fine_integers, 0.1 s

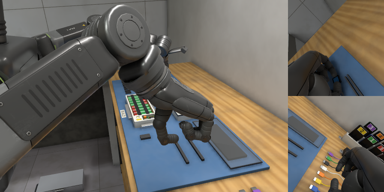R 456 -357 162, 0 0 -100, 100 0 0, 7, tips 17 31 107, 18 63 108, 6 43 74, -9 41 66, -21 39 59. L 640 372 10, 0 0 -100, -19 -98 0, 4, tips 18 -33 107, 19 -59 108, 7 -44 67, -9 -41 60, -21 -41 54. Base. Camera 330 -665 407, 17 90 -41, 98 -21 -5
45601,-35689,16215,-22192,-22230,49,723,1745,3106,10654,1773,6318,10800,599,4340,7406,-948,4081,6554,-2142,3941,5940,63966,37237,984,31265,-3064,4,386,1773,-3260,10652,1856,-5939,10802,680,-4353,6699,-950,-4103,6015,-2132,-4055,5433,0,0,0

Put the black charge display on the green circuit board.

45584,-35696,16229,-22192,-22228,45,730,1744,3099,10655,1769,6286,10787,594,4359,7437,-948,4083,6514,-2122,3946,5905,63715,36623,2472,31266,-3065,16,58,1753,-3413,10549,1910,-5617,10631,678,-4353,6688,-958,-4121,6005,-2098,-4055,5419,-1,4,-3
